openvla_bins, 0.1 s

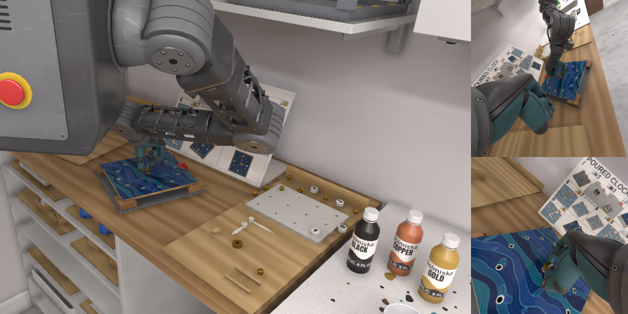R -251 34 1188, -6 89 45, 43 -38 82, 9, tips 16 28 107, 18 59 109, 6 45 63, -10 43 56. L -455 -139 1203, -6 89 45, -98 -13 13, 0, tips 21 -44 80, 17 -48 124, 7 -44 74, -10 -40 66. Base. Camera 1522, 6 -89 -45

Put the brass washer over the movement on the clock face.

128 130 129 128 128 128 0 128 128 128 128 128 128 128 128 128 128 128 128 128 128 128 128 128 128 0 128 128 128 128 128 128 128 128 128 128 128 128 128 128 128
